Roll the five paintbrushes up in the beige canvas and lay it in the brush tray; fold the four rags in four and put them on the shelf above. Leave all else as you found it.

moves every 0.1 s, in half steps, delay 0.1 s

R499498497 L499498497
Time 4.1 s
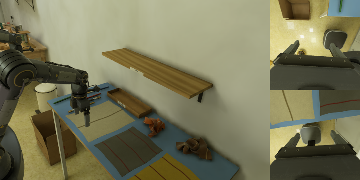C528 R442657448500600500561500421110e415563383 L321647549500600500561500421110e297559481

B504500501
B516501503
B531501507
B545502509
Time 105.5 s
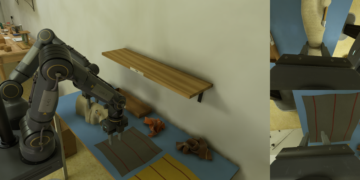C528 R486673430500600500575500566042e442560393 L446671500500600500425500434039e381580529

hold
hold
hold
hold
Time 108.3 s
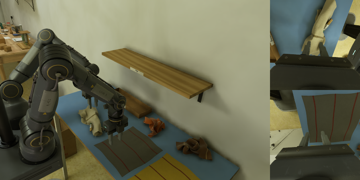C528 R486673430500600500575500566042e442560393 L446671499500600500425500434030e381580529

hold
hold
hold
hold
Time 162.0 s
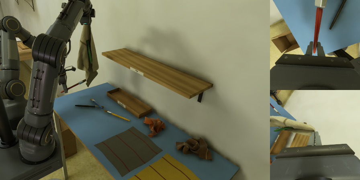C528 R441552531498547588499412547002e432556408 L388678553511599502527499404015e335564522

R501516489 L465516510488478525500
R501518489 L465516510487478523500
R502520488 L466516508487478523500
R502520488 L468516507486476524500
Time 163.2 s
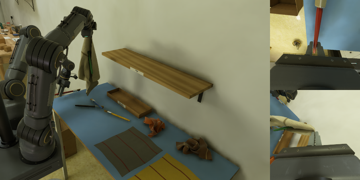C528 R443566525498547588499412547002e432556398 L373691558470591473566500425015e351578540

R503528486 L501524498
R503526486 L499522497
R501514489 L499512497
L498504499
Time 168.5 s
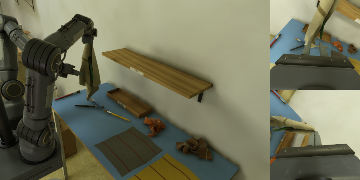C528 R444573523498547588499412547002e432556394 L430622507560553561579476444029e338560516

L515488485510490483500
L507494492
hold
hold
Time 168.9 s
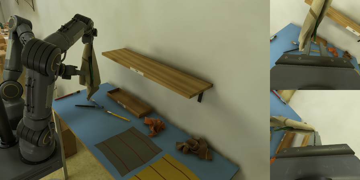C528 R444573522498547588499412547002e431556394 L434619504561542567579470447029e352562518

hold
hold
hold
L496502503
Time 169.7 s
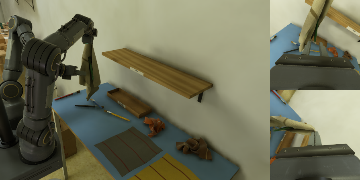C528 R444573522498547588499412547002e432556394 L434619505561542567579470447029e351562518

L534524537
L539526545
L534522537
L526518531501500498500
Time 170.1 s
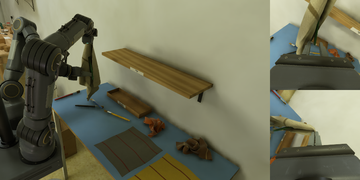C528 R444573523498547588499412547002e432556394 L440623511561542567579470447029e355564522

L521514523
L514510517
L509504509
Le507506508
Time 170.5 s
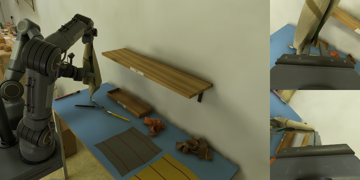C528 R444573522498547588499412547002e431556394 L445627517561542567579469447029e358567525

L498500499
hold
hold
L498498499500500500471
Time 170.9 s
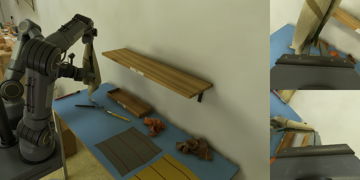C528 R444573522498547588499412547002e431556394 L445627517561542567579469447029e359568526

hold
hold
hold
hold
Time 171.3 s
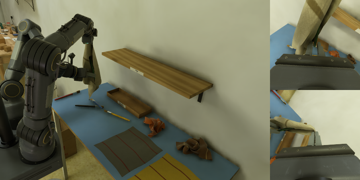C528 R444573522498547588499412547002e431556394 L445627517561542567579469447011e359568526

hold
hold
hold
hold
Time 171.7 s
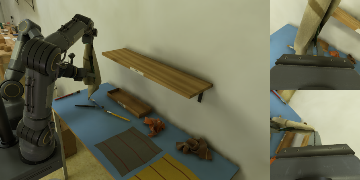C528 R444573522498547588499412547002e431556394 L445627517561542567579469447010e359568526

hold
hold
R497494498 L500506496
R496492500 L501512494
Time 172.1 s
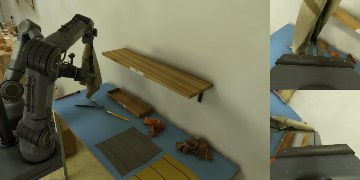C528 R444572522498547588499412547002e431556394 L445627517561542567579469447010e359568526

R496490503 L501514494
R496490503 L501514494
R496490500 L501516494
R496488500 L501514494
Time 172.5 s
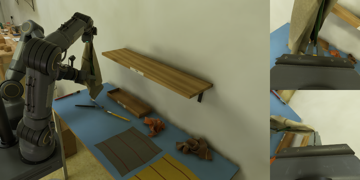C528 R444571523498547588499412547002e432556395 L446631516561542567579469447010e362569526

R497488501 L501516494
R497488501 L502516497
R496486500 L503518495
R495484502 L501520494
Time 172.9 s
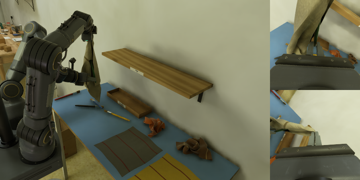C528 R443570523498548588499412548002e432556396 L447633515561541568579469447010e366570527

R496488500 L501518494
R497488501 L501516494
R496488500 L501518494
R495486502 L501518494
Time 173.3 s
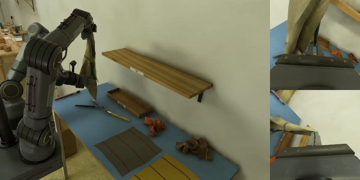C528 R443567524498547588499412547002e432556397 L447637514561542567579470447010e369572527

R495490502 L501516494
R495490502 L501516494
R496488500 L501518494
R497486501 L501518494
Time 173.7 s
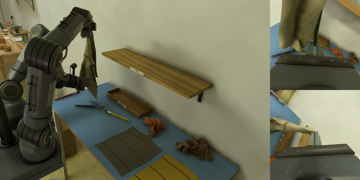C528 R442566525498547588499412547002e432556397 L448640513561541567579469447011e373574527

R497490501 L501516494
R496490500 L501516494
R496488500 L501516494
R495488502 L501516494
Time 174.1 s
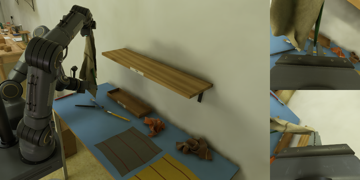C528 R442564525498547588499412547002e432556398 L449644512561542567579469447010e377576527

R496490503 L500516496
R496488503 L500516496
R496490500 L500510496
hold
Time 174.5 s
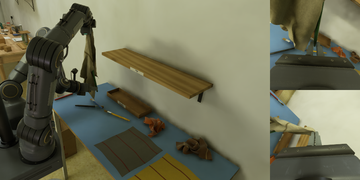C528 R442562526498547588499412547002e432556399 L449647511561541567579469447010e380578527

hold
hold
hold
hold
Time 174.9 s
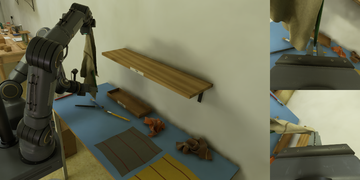C528 R442562525498547588499412547002e432556399 L449647511561542567579469447010e381578527

hold
hold
hold
hold
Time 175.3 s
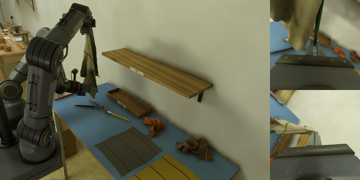C528 R442562525498547588499412547002e432556399 L449647511561542567579469447010e381578527

hold
hold
hold
hold
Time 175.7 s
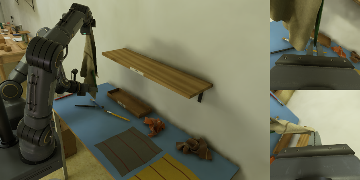C528 R442562525498547588499412547002e432556399 L449647511561542567579469447010e381578527

hold
hold
hold
hold
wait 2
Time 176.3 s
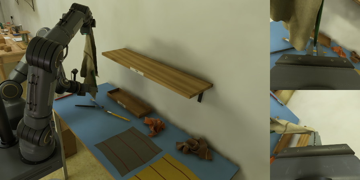C528 R442562525498547588499412547002e432556399 L449647511561542567579469447010e381578527

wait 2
R498494499 L499504497
R496490500 L499508497
R495490502 L502510497
R495488502 L500508496
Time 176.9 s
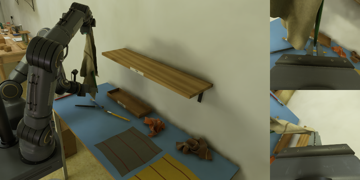C528 R442561526498548588499412548002e432556399 L449648511561541567579469447010e381578527

R497488501 L500510496
R496488500 L499510497
R496490500 L499510497
R496488500 L500510496
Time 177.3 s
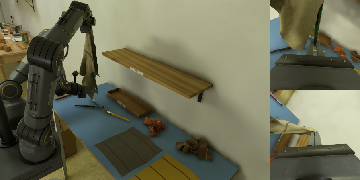C528 R441560526498547588499412547002e432556400 L450650511561541567579469447010e383579526

R497488501 L500510496
R497488501 L500510496
R496490500 L500510496
R496492500 L500508496
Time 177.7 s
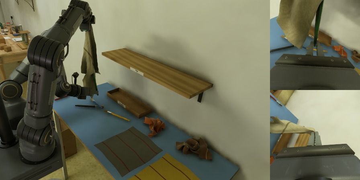C528 R441558526498547588499412547002e432556401 L450652510561542567579470447010e385581526

R497492501 L500508496e509512505
R496490503 L499508497
R495488502 L501510498
R495488502 L500510496
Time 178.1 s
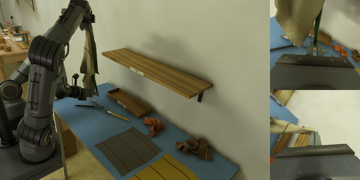C528 R441557527498547588499412547002e432556402 L450654510561542567579469447010e387583527

R496490500 L500508496
R496490500 L500508496
R496488500 L500510496
R496490500 L499508497
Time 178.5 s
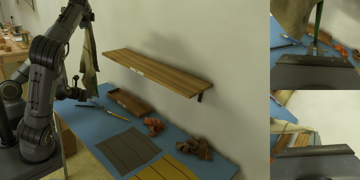C528 R440555527498547588499412547002e432556403 L451656509561542567579469447010e389584526

R497492501 L501508498
R497490501e493498505 L501510498
R497490501 L500510496
R493488501 L500508496
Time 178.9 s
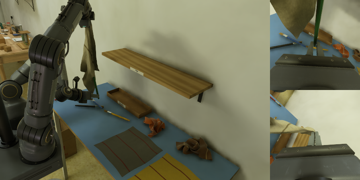C528 R440554528498547588499412547002e431556404 L451657509561541567579469447010e391585526

R496488500 L500510496
R496488500 L500510496
R497494501 L499508497
R496494503 L501506498
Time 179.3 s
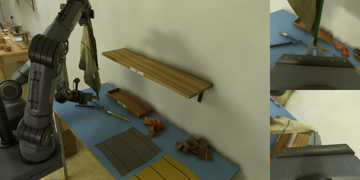C528 R440552528498547588499412547002e431555405 L452660508561542567579469447010e393587526

hold
hold
hold
hold
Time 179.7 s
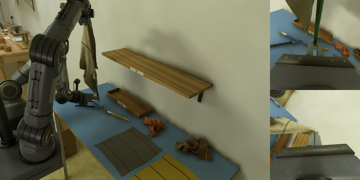C528 R440551529498547588499412547002e431555406 L452660508561542567579469447010e394588525

hold
R496498500
hold
hold
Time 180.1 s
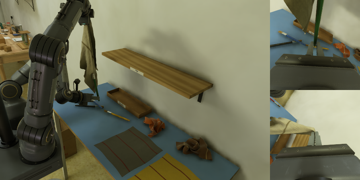C528 R440551529498547588499412547002e431555406 L452660508561542567579469447010e394587525

hold
hold
hold
hold
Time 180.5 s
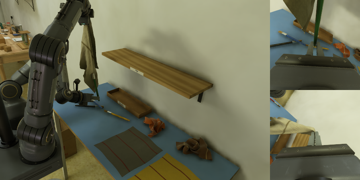C528 R440551529498547588499412547002e431555406 L452660508561542567579469447010e394587525

hold
hold
hold
hold
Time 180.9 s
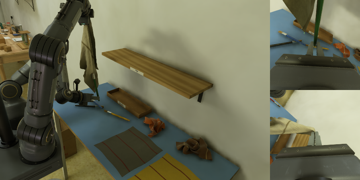C528 R440551529498547588499412547002e431555406 L452660508561542567579469447010e394587525

hold
R497494501 L499500497
R498488503 L499502497
R498486503 L499504497
R498486503
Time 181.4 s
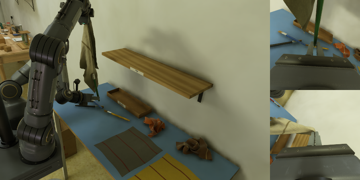C528 R440550529498547588499412547002e431555407 L452661508561542567579469447010e394588525

R498486503 L499504497
R498484503 L499504497
R496484503 L499504497
R496482503 L499504497
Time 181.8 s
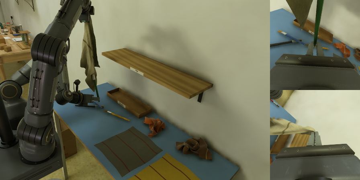C528 R440548530498547588499412547002e431556409 L452661507561542567579469447010e395588525

R496484503 L499506497
R498484503
R498482503 L499506497
R498480503 L497506496
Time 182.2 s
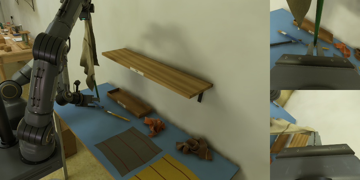C528 R440545531498548588499412548002e431556412 L452662507561541567579469447010e395589525

R498486503 L499504497
R498488503 L499504497
R498488503
R499488502 L499502497
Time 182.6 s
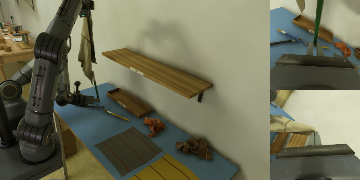C528 R440542532498547588499412547002e431556415 L452663507561542567579469447010e396590525

R497492501
hold
hold
hold
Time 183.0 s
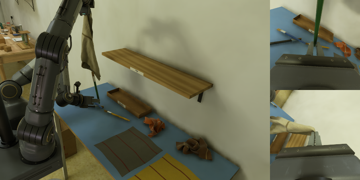C528 R440540533498547588499412547002e431556416 L453664506561542567579469447010e397590524

hold
hold
hold
hold
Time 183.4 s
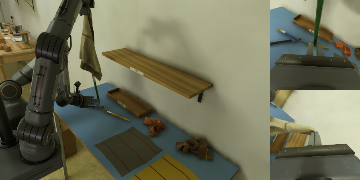C528 R440540533498547588499412547002e431556416 L453664507561542567579469447010e397590524

hold
hold
hold
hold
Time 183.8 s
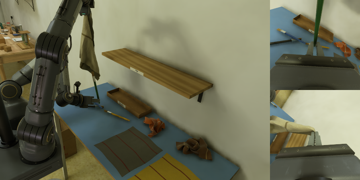C528 R440540533498547588499412547002e431556416 L453664507561542567579469447010e397590524

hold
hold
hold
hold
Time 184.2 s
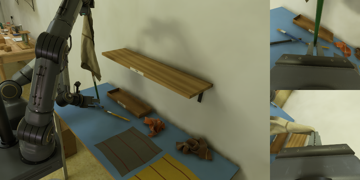C528 R440540533498547588499412547002e431556416 L453664507561542567579469447010e397590524

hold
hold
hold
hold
